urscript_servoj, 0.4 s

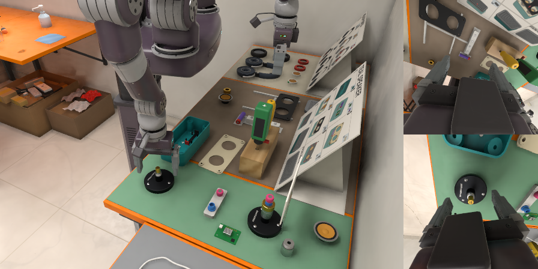R joints 96 44 44 118 0 -27 168, 42 -371 859, 0 -1 -100, 99 10 -1, 94. L joints -35 20 24 106 0 30 35, 350 -17 1051, 0 0 -100, 0 -100 0, 94. Torso joints 832. Base. Camera 287 -953 1462, -15 77 -61, 98 20 0
servoj([1.6668, 0.7664, 0.7722, 2.0669, 0.0074, -0.4730, 2.9343]) # right
rq_move(0) # right
servoj([-0.6146, 0.3526, 0.4255, 1.8478, 0.0000, 0.5167, 0.6145]) # left
rq_move(0) # left
set_torso([0.832])
set_base([0.000, 0.000, 0.0000])

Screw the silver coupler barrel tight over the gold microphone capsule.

servoj([1.5705, 0.6571, 0.7155, 2.1430, 0.0100, -0.3821, 2.8570]) # right
servoj([-0.6139, 0.3541, 0.4251, 1.8462, 0.0003, 0.5176, 0.6136]) # left
